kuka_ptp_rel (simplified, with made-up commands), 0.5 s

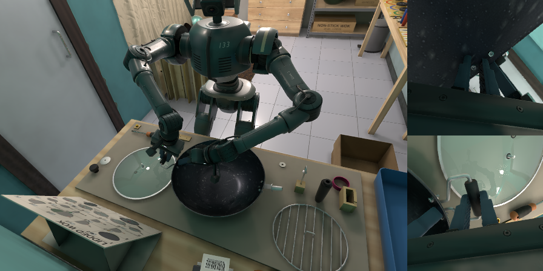R joints 105 -3 -125 63 -69 84 -123, 527 -50 110, -1 -34 -94, 1 -94 34, 17. L joints 77 39 -97 87 -44 35 53, 515 22 91, 9 -84 -53, 59 -39 71, 15. Torso joints 349. Base. Camera 951 366 748, -63 -35 -69, -39 91 -10

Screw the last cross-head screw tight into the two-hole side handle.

R: GRIP(0.2)
L: PTP_REL {A1 0.05, A2 0.19, A3 -0.17, A4 0.44, A5 -0.12, A6 -0.60, A7 0.36}
L: GRIP(5.9)
